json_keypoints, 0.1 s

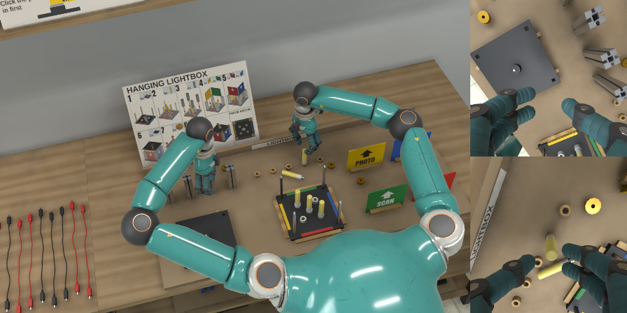R 591 -30 115, 0 0 -100, -86 -50 0, 28, tips 0 -23 145, 12 23 147, -12 22 147. L 456 303 207, 0 0 -100, 87 -50 0, 28, tips 0 23 145, 12 -22 147, -12 -22 147. Base. Camera -558 350 1549, 63 -8 -77, -22 -97 -8
{"right": {"points": [591.1, -29.8, 234.6, 611.7, -18.0, 114.5, 570.0, -42.2, 114.7], "thumb": [0.0, -23.0, 145.4], "index": [11.5, 22.6, 146.6], "middle": [-11.5, 21.9, 146.9]}, "left": {"points": [456.1, 302.6, 326.9, 476.7, 291.0, 206.8, 435.1, 314.8, 206.9], "thumb": [0.0, 22.9, 145.0], "index": [11.5, -22.3, 146.5], "middle": [-11.5, -22.1, 146.5]}, "base": [0.0, 0.0, 0.000]}

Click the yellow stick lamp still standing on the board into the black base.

{"right": {"points": [589.9, -29.9, 218.2, 606.7, -20.1, 98.2, 572.5, -40.1, 98.3], "thumb": [0.0, -18.2, 145.4], "index": [11.5, 17.7, 146.6], "middle": [-11.5, 16.0, 146.9]}, "left": {"points": [456.1, 302.6, 326.8, 476.8, 290.9, 206.8, 434.8, 314.9, 206.9], "thumb": [0.0, 23.0, 145.0], "index": [11.5, -21.9, 147.2], "middle": [-11.5, -22.6, 147.0]}, "base": [0.0, 0.2, 0.000]}
